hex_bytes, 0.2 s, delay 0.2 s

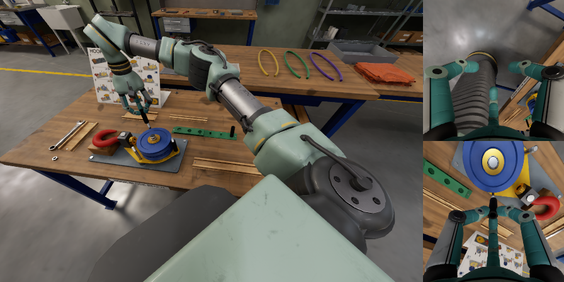R -277 350 452, 1 100 -1, -100 1 1, 13, tips 0 -16 146, 13 7 146, -12 6 146. L -560 306 -13, 0 100 0, -67 0 74, 57, tips 0 36 138, 32 -18 138, -32 -18 138. Base. Head -37 50. Camera 1361, 0 77 64, 100 0 0

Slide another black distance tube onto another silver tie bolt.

7FC807862800800800FFF80080D7F98007ED7F680080080080080080080080080099F800800800800800800800800800800800800800800
